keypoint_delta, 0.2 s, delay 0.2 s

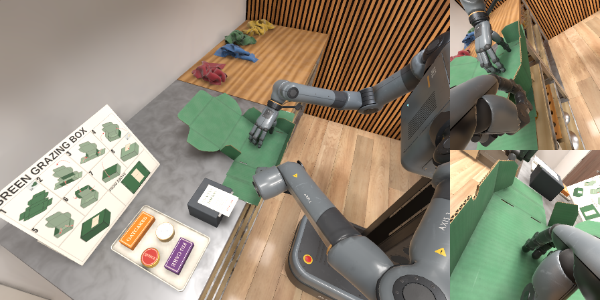R 172 738 731, -3 100 0, -66 -2 -75, 89, tips 17 -6 123, 28 99 125, 6 100 124, -17 99 121. L 140 704 438, 0 100 0, -14 0 -99, 0, tips 35 -77 94, 29 -108 121, 6 -40 65, -13 -37 59. Base. Camera 1555, 0 75 67, 100 1 0

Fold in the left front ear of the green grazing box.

R500516501496498487516501510t504510502i500500500m500497502r500500500 L489484557493497486498500485t500500501i500498500r500500500 B500500500
